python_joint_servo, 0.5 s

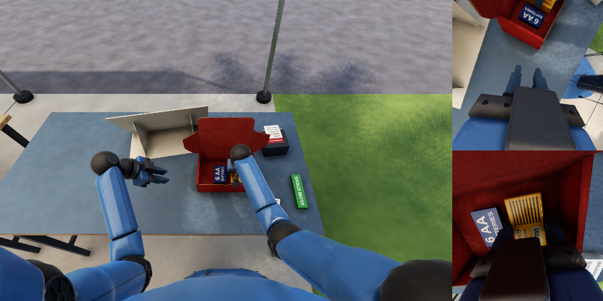R joints -20 19 73 -5 -81 20, 573 -54 810, 21 -1 -98, 0 -100 1, 66. L joints 22 6 109 38 -108 -80, 483 241 940, 25 -53 -81, -94 -33 -7, 28. Torso joints 717. Base. Head 0 54. Camera 104 0 1634, 59 0 -81, 0 -100 0
right.servo_j([-0.351, 0.339, 1.277, -0.082, -1.419, 0.353])
right.gripper.move(0.066)
left.servo_j([0.391, 0.096, 1.899, 0.663, -1.885, -1.398])
left.gripper.move(0.028)
torso.move(0.717)
base.move(0.000, 0.000, 0.000)
head.move(-0.001, 0.943)

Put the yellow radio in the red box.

right.servo_j([-0.350, 0.338, 1.258, -0.077, -1.395, 0.353])
right.gripper.move(0.080)
left.servo_j([0.391, 0.097, 1.898, 0.663, -1.885, -1.398])
head.move(0.001, 0.943)
